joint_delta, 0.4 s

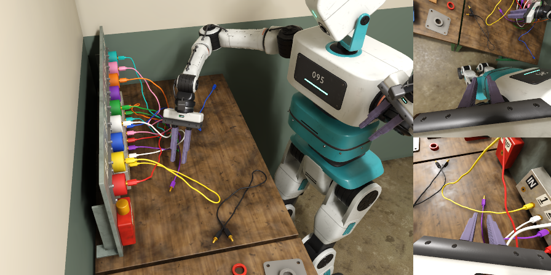R joints 73 58 -83 107 78 -56 3, 527 -190 63, 35 36 -86, 72 -69 0, 28. L joints 133 86 -69 138 154 -101 77, 164 221 339, 3 -41 -91, 4 -91 41, 28. Torso joints 384. Base. Camera 896 660 953, -37 -66 -65, -87 49 0

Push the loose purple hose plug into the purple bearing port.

R493496473477507533465500 L500500500500500500500501 B500500500
